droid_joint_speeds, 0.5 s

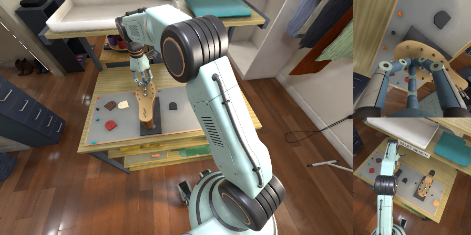R joints -12 34 66 -2 71 -156, 583 120 197, 1 0 -100, -98 21 -1, 5, tips 0 -12 146, 10 4 146, -8 5 147. Torso joints 266. Base. Camera 36 181 661, 49 -22 -84, -41 -91 0

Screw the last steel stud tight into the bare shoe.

[0.00, 0.01, -0.02, 0.00, 0.01, 1.59, 1.00, 0.000, -0.005, 0.002, 0.004, 0.003, 0.004, -0.007, 0.003, 0.004, 0.000, 0.000, 0.000, 0.000]
